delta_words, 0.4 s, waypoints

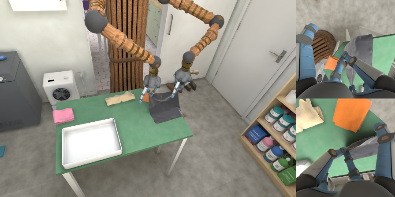R 101 867 921, 0 100 0, 77 0 -64, 0, tips 0 -10 182, 115 0 177, -1 6 182, -116 0 177. L 335 863 1005, 0 100 -1, 82 -1 -57, 0, tips 0 -1 179, 116 0 177, -5 -12 184, -115 0 177. Base. Camera 1860, 7 70 71, 100 -9 0

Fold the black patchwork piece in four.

R right 3 down 1 near 8t500522486i500500500m501470482r500500500 L right 2 down 1 near 6t500485491i500500500m505533479r500500500 B500500500
